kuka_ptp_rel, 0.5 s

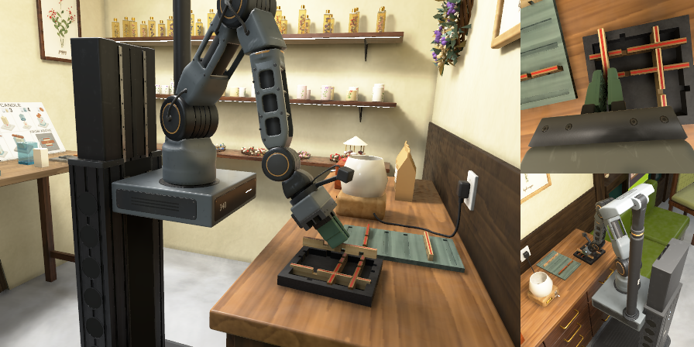R joints 23 32 134 154 30 9, 473 -129 883, 67 -4 -74, -7 -100 -1, 7. Torso joints 531. Base. Camera 558 -862 1156, -32 93 -20, 94 34 3

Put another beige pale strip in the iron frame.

PTP_REL {A1 -0.45, A2 2.21, A3 -1.04, A4 2.07, A5 0.55, A6 -1.83}
GRIP(0.0)
